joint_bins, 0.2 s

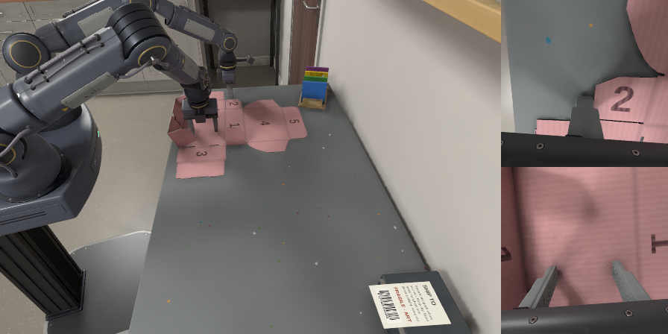R joints -13 72 20 80 -47 37 -17, 499 102 17, 6 24 -97, 97 -24 0, 70. L joints 7 71 -12 46 -10 59 -19, 647 301 12, 0 0 -100, -24 -97 0, 0. Torso joints 576. Base. Camera 397 -809 629, 21 72 -66, 95 -30 -3

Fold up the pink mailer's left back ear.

128 128 128 128 128 128 128 162 127 128 128 129 128 127 129 0 128 128 128 128
